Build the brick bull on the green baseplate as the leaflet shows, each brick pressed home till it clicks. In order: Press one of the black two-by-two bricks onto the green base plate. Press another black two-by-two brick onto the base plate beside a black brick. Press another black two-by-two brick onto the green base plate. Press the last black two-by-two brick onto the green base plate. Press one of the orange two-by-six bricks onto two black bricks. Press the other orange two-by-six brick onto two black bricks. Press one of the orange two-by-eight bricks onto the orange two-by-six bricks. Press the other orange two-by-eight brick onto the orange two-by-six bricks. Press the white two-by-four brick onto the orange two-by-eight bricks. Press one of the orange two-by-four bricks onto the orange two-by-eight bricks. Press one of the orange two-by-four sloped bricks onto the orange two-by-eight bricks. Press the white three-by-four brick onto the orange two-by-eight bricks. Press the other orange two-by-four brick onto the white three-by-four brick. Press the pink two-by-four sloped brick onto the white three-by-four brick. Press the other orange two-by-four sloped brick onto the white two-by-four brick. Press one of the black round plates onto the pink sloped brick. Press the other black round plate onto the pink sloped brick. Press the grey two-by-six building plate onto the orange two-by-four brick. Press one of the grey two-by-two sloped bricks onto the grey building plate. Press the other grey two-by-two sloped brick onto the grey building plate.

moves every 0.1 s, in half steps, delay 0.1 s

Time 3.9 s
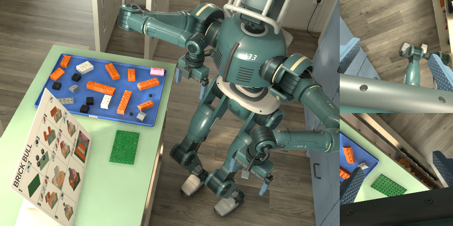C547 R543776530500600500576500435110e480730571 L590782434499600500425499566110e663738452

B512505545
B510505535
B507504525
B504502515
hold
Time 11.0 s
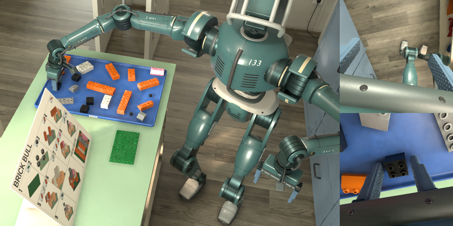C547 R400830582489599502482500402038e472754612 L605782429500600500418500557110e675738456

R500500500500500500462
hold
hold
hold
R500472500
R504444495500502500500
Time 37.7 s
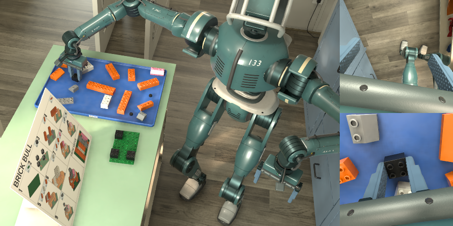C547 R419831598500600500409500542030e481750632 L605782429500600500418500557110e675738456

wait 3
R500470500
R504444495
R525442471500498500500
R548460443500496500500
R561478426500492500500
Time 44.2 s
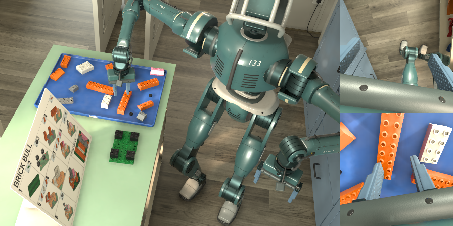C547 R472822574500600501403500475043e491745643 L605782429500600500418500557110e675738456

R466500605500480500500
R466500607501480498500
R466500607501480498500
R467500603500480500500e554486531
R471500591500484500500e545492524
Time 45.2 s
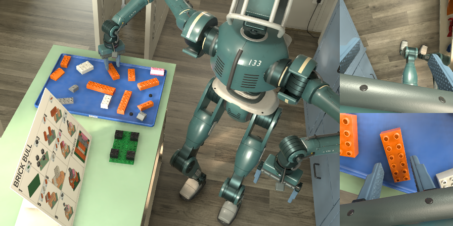C547 R459824612501600500412500453043e511739657 L605782429500600500418500557110e675738456

hold
hold
R501508498
R500516497
R498522499
R500524500
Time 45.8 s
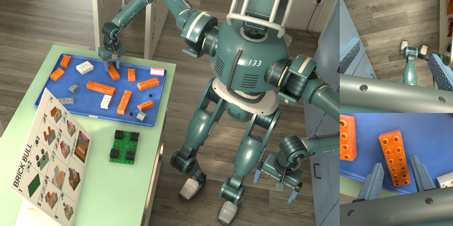C547 R459827611501600500412500453043e509740656 L605782429500600500418500557110e675738456

R500518500
R500512500
hold
hold
hold
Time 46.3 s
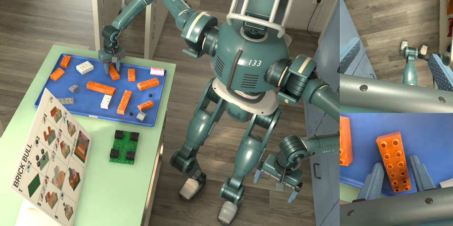C547 R459830611501600500412500453043e508740656 L605782429500600500418500557110e675738456

R500500500500500500460
R500500500500500500460
R500500500500500500462
hold
hold
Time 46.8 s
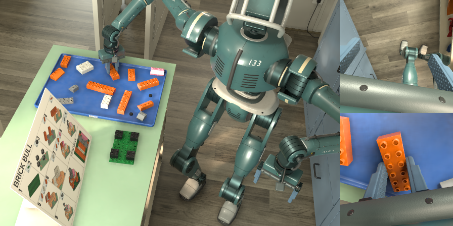C547 R459830611500600500412500453030e508740656 L605782429500600500418500557110e675738456

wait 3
R500472500
R502444494e522496511
R507442460500494500500
R512458424500486500500
R515478404502480501500
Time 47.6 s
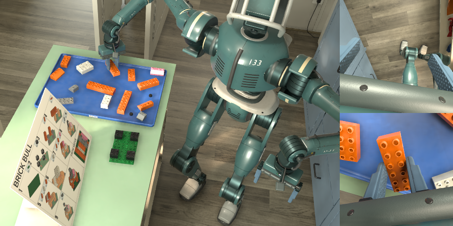C547 R460820606500600500413500450030e510739657 L605782429500600500418500557110e675738456

R518492396500476500500
R519500392500474500500
R518502390500474500500
R518502393500474500500
R518500393498474499500
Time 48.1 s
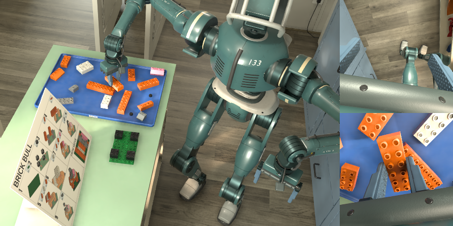C547 R465819578500600501427500432030e495743647 L605782429500600500418500557110e675738456

R518500393498474499500
R518500393500474500500
R518500393500474500500
R518500393500474500500
R518500393500474500500
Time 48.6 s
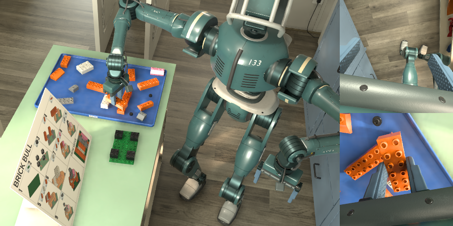C547 R470819550500600501445501416030e478751626 L605782429500600500418500557110e675738456

R519502392500474500500e463522397
R518500393499474502500e471514395
R518500393499474502500
R518500393500474500500
R518500393500474500500
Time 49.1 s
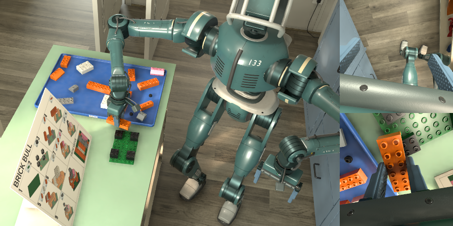C547 R476819519500600502469501405030e468758593 L605782429500600500418500557110e675738456

R518500393500474500500
R518500396500476500500
R516504409497478500500
R513510427497482500500
R507518460
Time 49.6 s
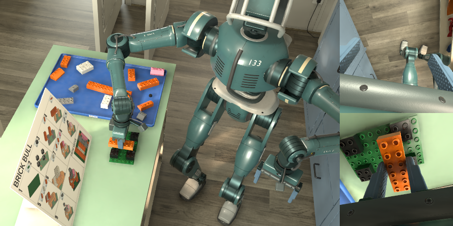C547 R480819496500600501488501401030e470760571 L605782429500600500418500557110e675738456

R502520487
R500514500500500500500
hold
hold
hold
R502502501
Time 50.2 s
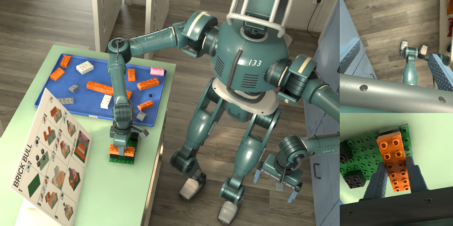C547 R481823493500600501490501400030e472762566 L605782429500600500418500557110e675738456

R503502502
R503504502
R502504501
R500504500
R500506500
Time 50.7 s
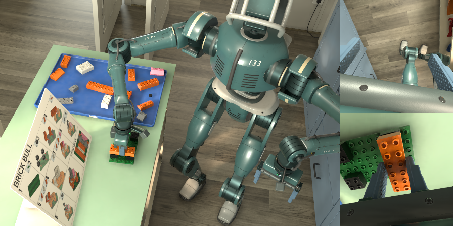C547 R481823493500600501490501400030e472762567 L605782429500600500418500557110e675738456

R500508500
R500510500
R500516500
R500522500
R500530500
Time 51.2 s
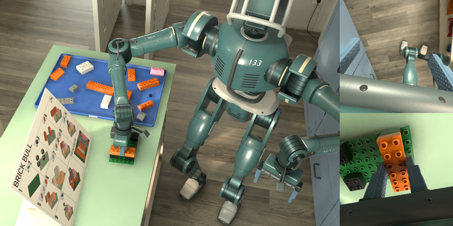C547 R481824493500600501490501400030e472762566 L605782430499600500418500557110e675738456

R499534502
R502530501
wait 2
R500516500
R500504500500500500510
R500500500500500500508
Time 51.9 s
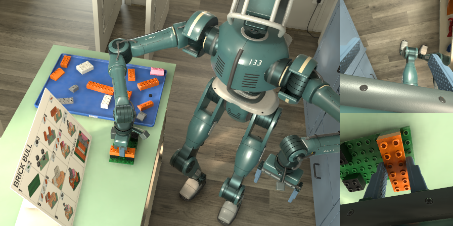C547 R481825493499600501490501400030e472763566 L605782430499600500418500557110e675738456

hold
hold
R500496500
R498478499
R498460506
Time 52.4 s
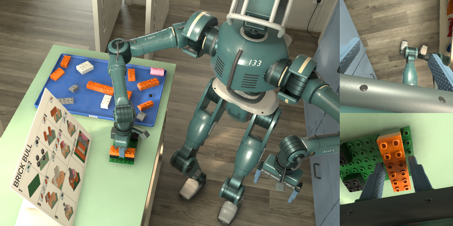C547 R481824493499600501490501400038e472762567 L605782429500600500418500557110e675738456

R500464540500496497500
R501480578499490494505
R500494606500486490500
R504498614501482488500
R509500617501480488500
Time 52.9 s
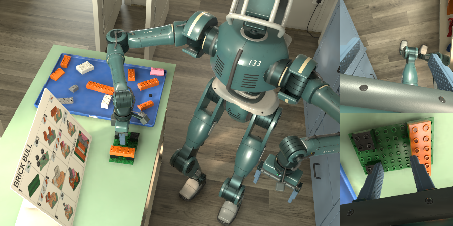C547 R481818507503600500496500400043e469759581 L605782429500600500418500557110e675738456

R512500617500480487500
R515500616501480486500
R519500614502480487500
R521500614504480488500
R524500614504480488500
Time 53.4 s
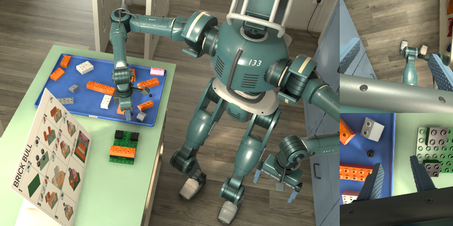C547 R485818540514599502516500401043e473754616 L605782429500600500418500557110e675738456

R529500615504480488500
R531500614504480488500
R534500614504480488500e561468589
R537498613504480488500e570468583
R541498611504480488500e576468578
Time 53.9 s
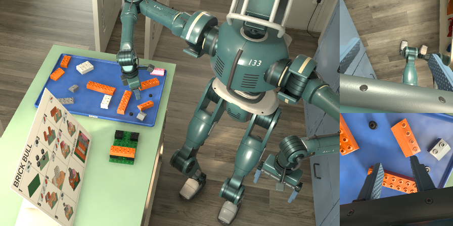C547 R493818571523597508534500406043e488746641 L605782429500600500418500557110e675738456

R542502607506480489500
R535514589506484489500
R526524565504488491500
R515528536504492495500
R506524512
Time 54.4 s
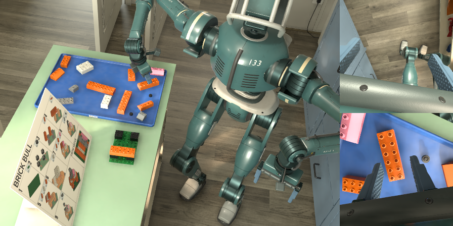C547 R501820592529594515547500412043e501739651 L605782429500600500418500557110e675738456

R499514502
hold
R500500500
hold
R500502500
